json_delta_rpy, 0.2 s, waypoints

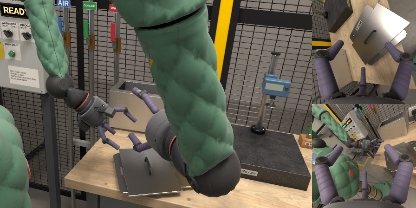R 406 -207 1243, 10 99 -7, 99 -10 -6, 102. L 471 31 1057, 71 -23 -67, -57 -74 -35, 102. Camera 118 -694 1497, 50 78 -38, 85 -51 7

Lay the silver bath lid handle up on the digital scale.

{"right": {"position": {"x": 0.5, "y": 0.0, "z": -0.1}, "rotation": {"roll": -0.1, "pitch": 0.0, "yaw": 0.0}}, "left": {"position": {"x": -0.9, "y": 0.7, "z": 2.8}, "rotation": {"roll": 0.0, "pitch": -0.1, "yaw": 0.0}}}
